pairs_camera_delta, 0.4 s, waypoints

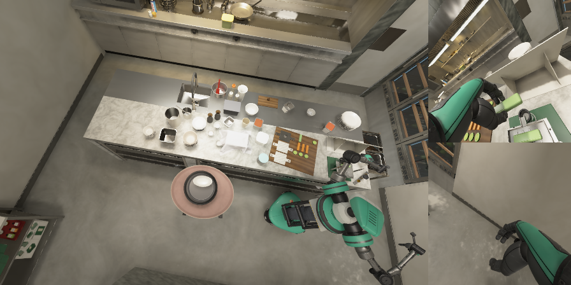R 1614 876 1517, -6 37 93, 98 20 -2, 43, tips 15 18 124, 24 76 125, 6 76 125, -10 41 66, -21 39 60. L 1461 165 1774, -6 18 98, 0 98 -18, 21, tips 15 -28 124, 23 -64 125, 6 -65 125, -10 -43 56, -22 -42 51. Base. Camera 1925, 5 -37 -93

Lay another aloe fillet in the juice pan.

R: position x=+0 y=+0 z=+0 grip=+1 thumb thumb_x=+0 thumb_y=+0 thumb_z=+0 index index_x=+0 index_y=+0 index_z=+0 middle middle_x=+0 middle_y=+0 middle_z=+0 ring ring_x=+0 ring_y=+0 ring_z=+0 little little_x=+0 little_y=+0 little_z=+0 | L: position x=+24 y=+72 z=-5 rotation rx=-0.7 ry=+3.8 rz=+8.4 grip=-15 thumb thumb_x=+1 thumb_y=-13 thumb_z=-4 index index_x=-1 index_y=+6 index_z=-2 middle middle_x=-1 middle_y=+6 middle_z=-2 ring ring_x=+0 ring_y=+0 ring_z=+0 little little_x=+1 little_y=+0 little_z=+0 | base forward=+0 left=+0 turn_left=+0.0
